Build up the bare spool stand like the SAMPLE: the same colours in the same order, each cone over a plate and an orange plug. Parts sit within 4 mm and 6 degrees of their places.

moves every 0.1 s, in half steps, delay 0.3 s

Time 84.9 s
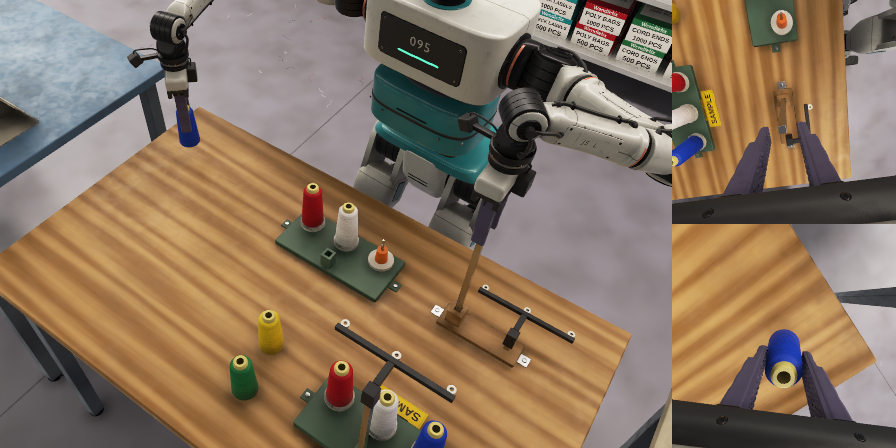C550 R415758545500600500482500598044e447685614 L572713424500600500557500582036e642671432

R578462441500496498500
R580466441500494500500
R580466439500494500500
R580468439500494498500e480484432
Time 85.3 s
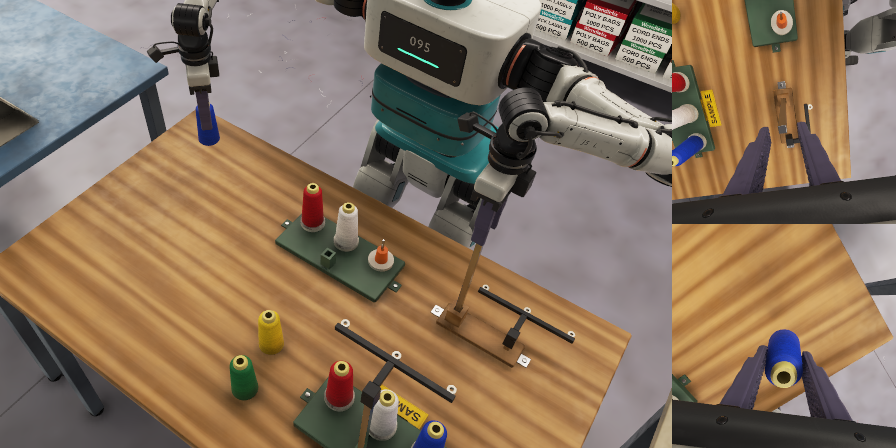C550 R431746533500600500479500598044e444683607 L572712424500600500557500582036e642671432

R582470439500494498500e484478426 Le496504498
R582470439500494498500
R580470439500494500500
R580470437498494498500
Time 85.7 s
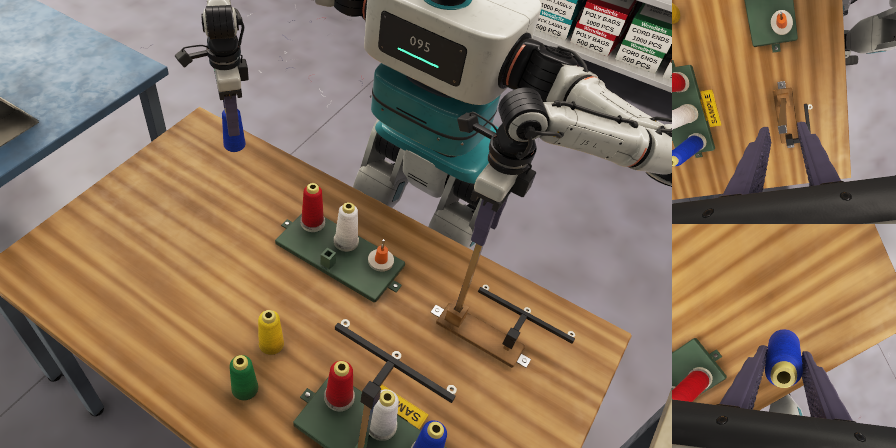C550 R449739520499600500475500597044e439681594 L572712424500600500557500582036e642670432

R582472437498494498500
R582474439500494500500e513472404
R582476439500494500500
R582478437498494498500
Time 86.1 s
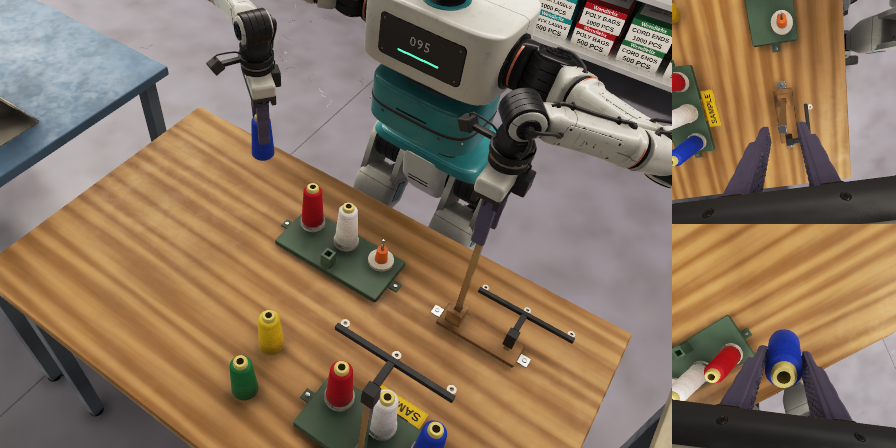C550 R467732507500600500471500596044e438676574 L572713424500600500557500582036e642671432

R582482437498494498500
R582484437498494500500
R584488437498494500500
R584492437498494498500e555484416
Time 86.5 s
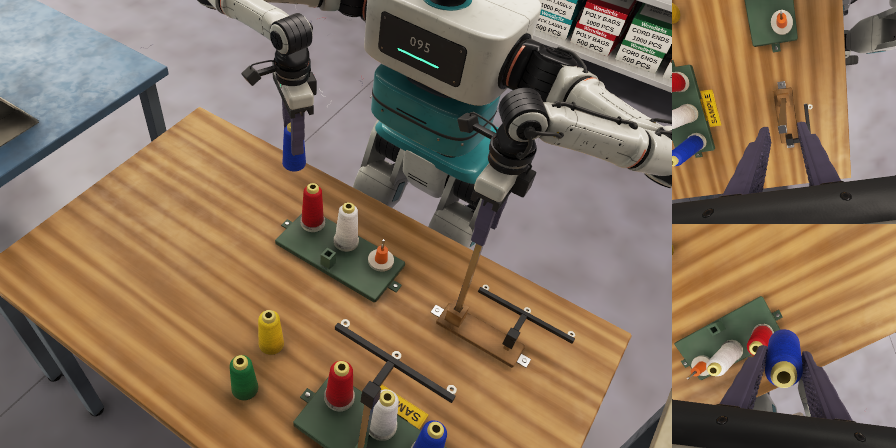C550 R486727493500600501466499594044e442671553 L572713424500600500557500582036e642671432

R582502437e559486422
R582512437498496500500
R580524439498494500500
R578538441
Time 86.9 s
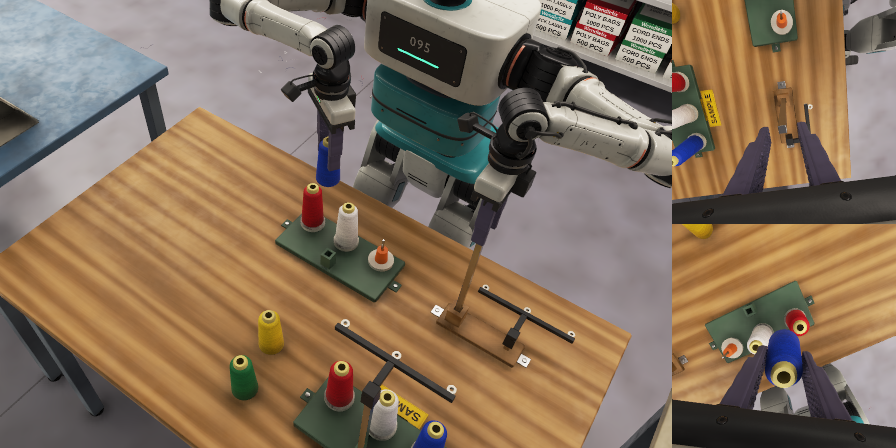C550 R504724479500600501462499593044e453667533 L572713424500600500557500582036e642671432

R570550444498496498500
R562558450
R542558466498498500500
R522550482498498500500
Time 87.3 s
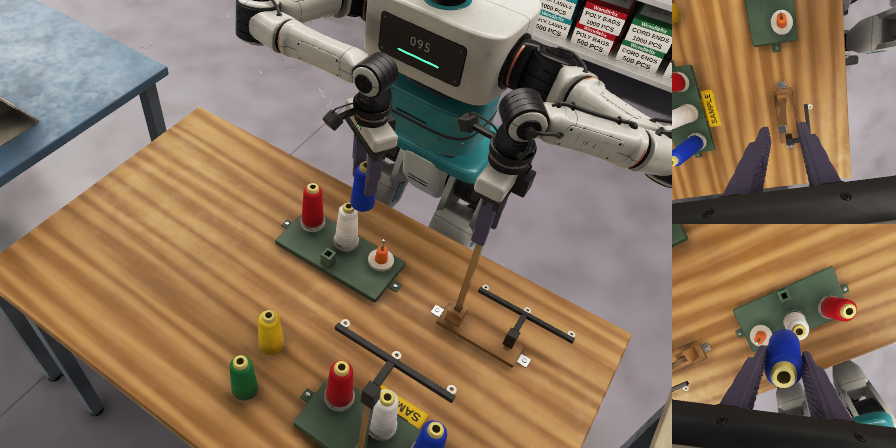C550 R523729466500600501460499591044e468668517 L572713424500600500557500582036e642671432

R506530494
R500510498
hold
hold
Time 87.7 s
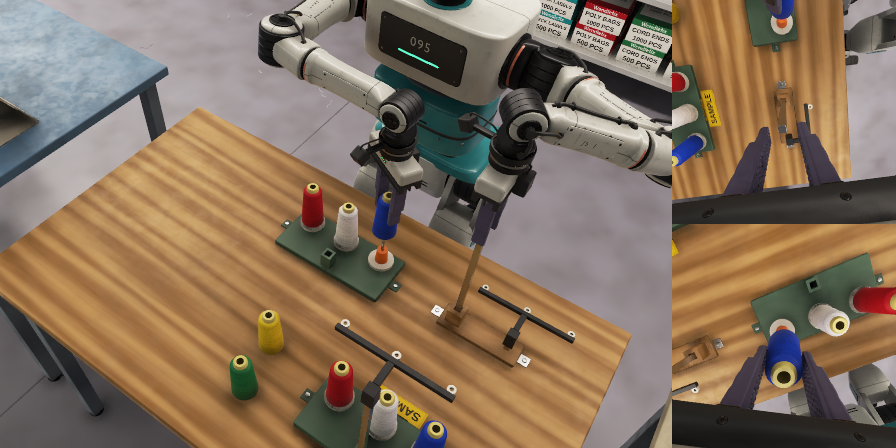C550 R533741458500600500458500591044e478674509 L572713424500600500557500582036e642671432

R498510500
R500522500
R500534500
R500542500
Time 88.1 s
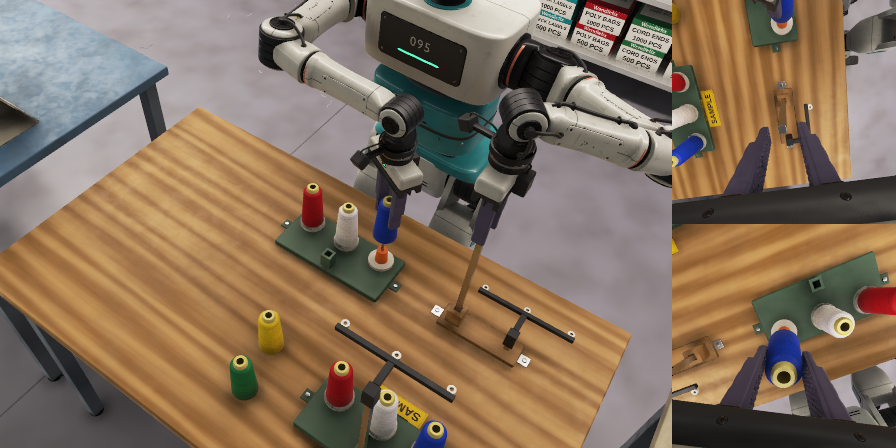C550 R533743458500600500458500591044e478675509 L572713424500600500557500582036e642671432

R500542500
R500534500
R500530500
R500530500
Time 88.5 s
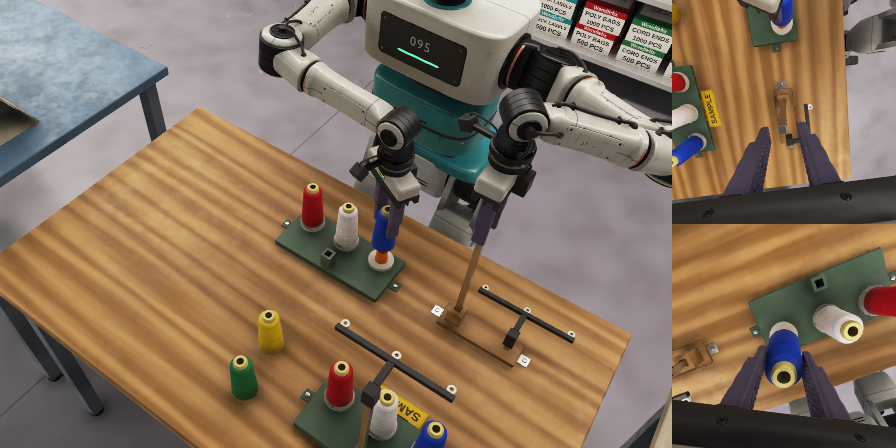C550 R533751458500600500458500591044e478679509 L572713424500600500557500582036e642671432

R500534500
R500536500
R500526500
R500516500
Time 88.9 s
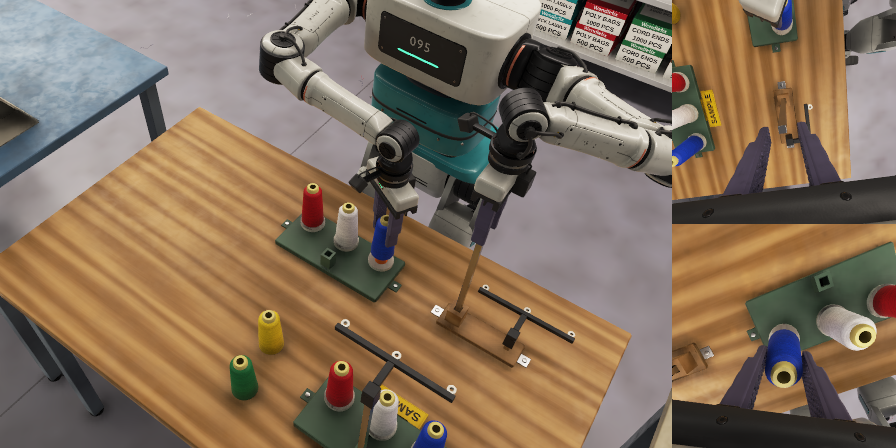C550 R533758458500600500458500591044e478682508 L572713424500600500557500582036e642671432

hold
R500502500
hold
hold
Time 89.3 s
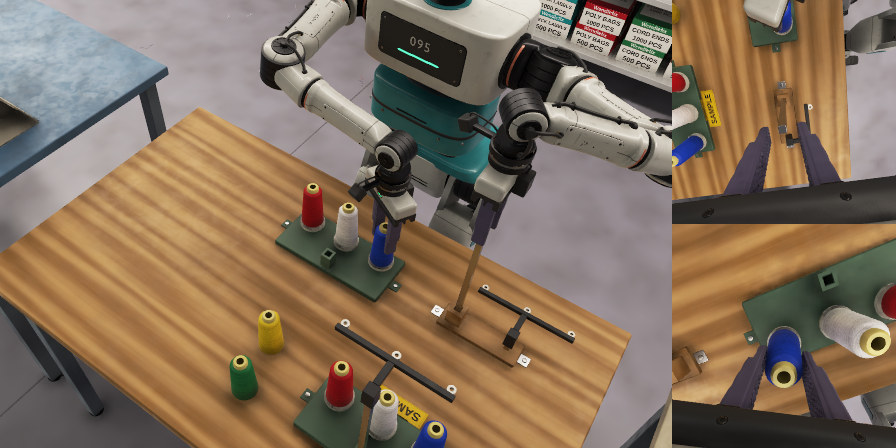C550 R533763458500600500458500591044e478686508 L572713424500600500557500582036e642671432

R500502500500500500515
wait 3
R500484500
R500458500
R498438502
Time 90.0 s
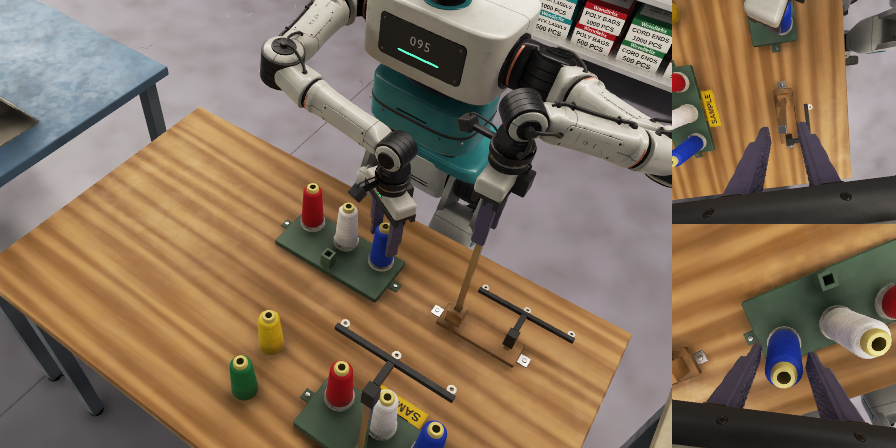C550 R533764458500600500458500591059e478686508 L572713424500600500557500582036e642671432

R496430506
R486436520
R470450542
R454466560
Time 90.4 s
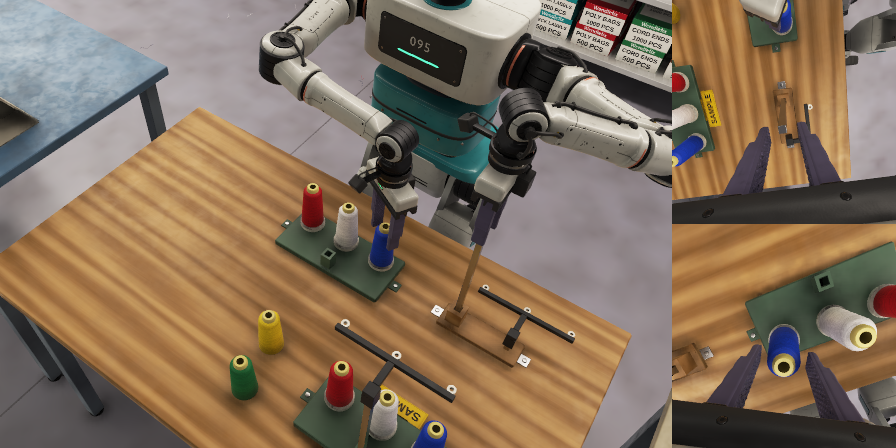C550 R533756458500600500458500591059e477682509 L572713424500600500557500582036e642671432

R444480574
R439488580
R437492582
R437496584
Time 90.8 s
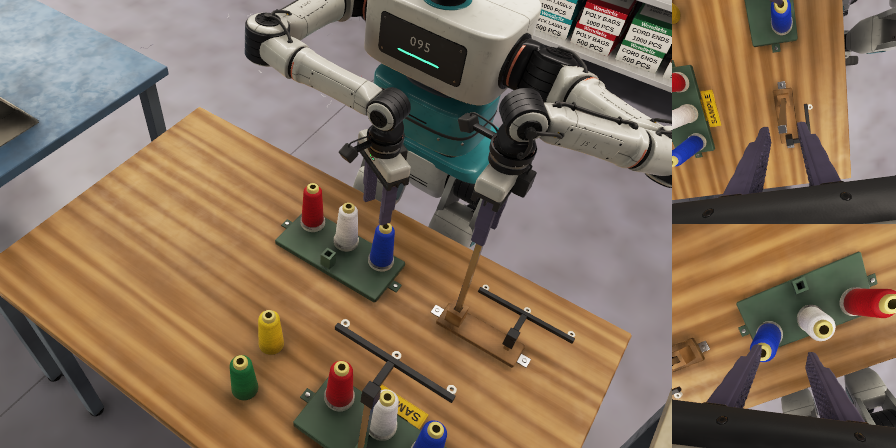C550 R526744466500600499458501591059e469675515 L572713424500600500557500582036e642671432

R437498584
R437500584e447498588
R437500584e453494596
R437500584e459500602
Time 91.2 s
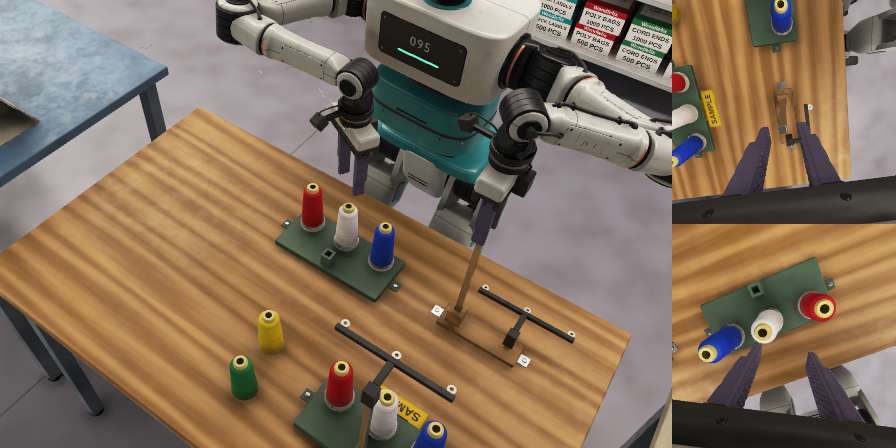C550 R513742484500600499458501591059e453674531 L572713424500600500557500582036e642671432

R437504582
R439510582
R441520580
R452528564
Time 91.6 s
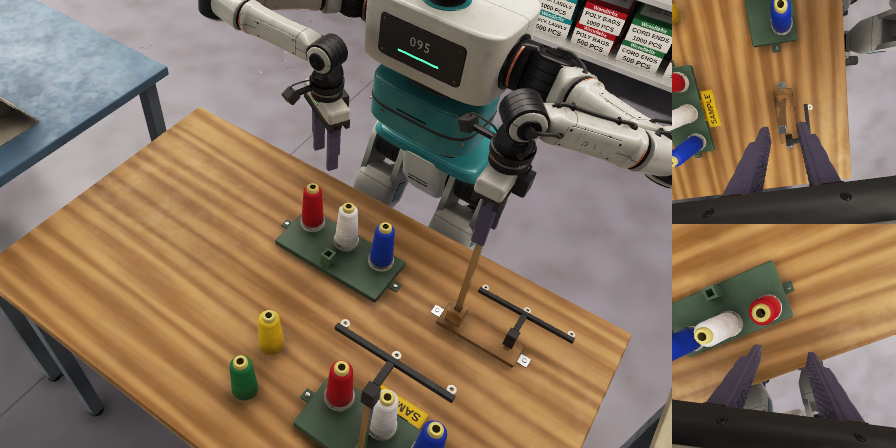C550 R499742502500600499458501591059e442674552 L572713424500600500557500582036e642672432

R468538544
R484532522
R494514508
hold
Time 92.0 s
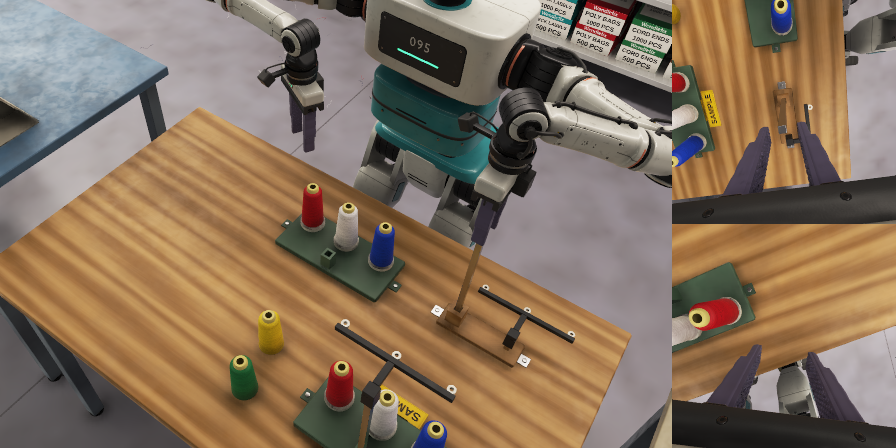C550 R486746518501600499458501591059e437679576 L572712424500600500557500582036e642671432

hold
hold
L500520498
L498544496502500498500
